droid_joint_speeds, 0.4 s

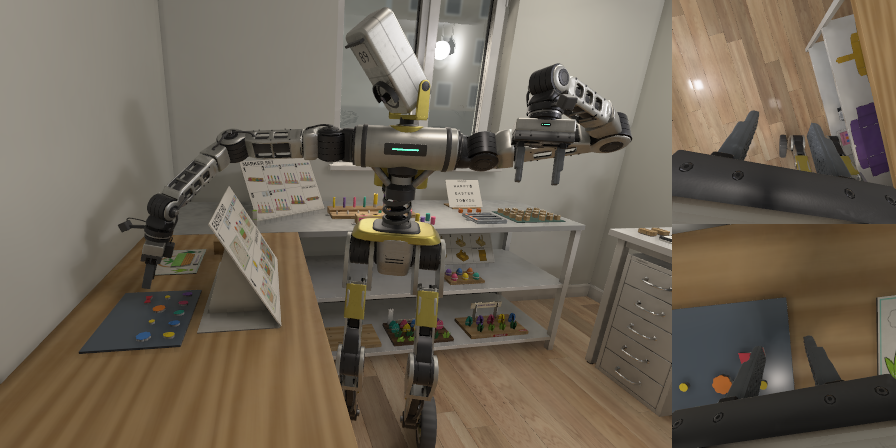R joints 78 85 -111 70 -94 49 -125, 343 -666 47, 11 -25 -96, -90 -43 1, 47. L joints 135 74 -99 129 -73 95 -134, 346 269 384, 34 -6 -94, -17 -99 0, 60. Torso joints 416. Base. Camera 1162 -45 495, -95 -13 -29, -15 99 4

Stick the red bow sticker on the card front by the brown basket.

[0.16, -0.18, -0.29, 0.19, -0.60, -0.17, 0.74, 0.57, -0.01, 0.01, 0.00, 0.01, -0.01, -0.01, 0.00, 0.46, 0.004, 0.000, 0.000, 0.000]
